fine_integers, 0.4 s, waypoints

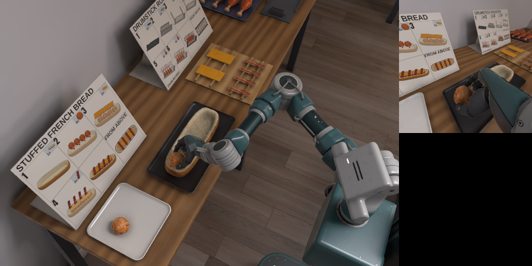R 581 -30 114, 46 36 -81, 62 -78 0, 29, tips 16 16 124, 15 75 125, 6 45 63, -10 42 56, -22 42 51. Base. Camera 227 545 1212, 25 -52 -82, -88 -47 3
58057,-2962,11376,-26538,-9320,-8567,2937,1555,1571,12417,1476,7532,12525,613,4484,6273,-1029,4194,5639,-2166,4175,5128,0,0,0

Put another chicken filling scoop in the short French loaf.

58521,-13223,10860,-27095,-8552,-8388,1435,1623,2723,12247,1627,6400,12351,615,4489,6269,-1051,4215,5627,-2122,4176,5109,2,4,0
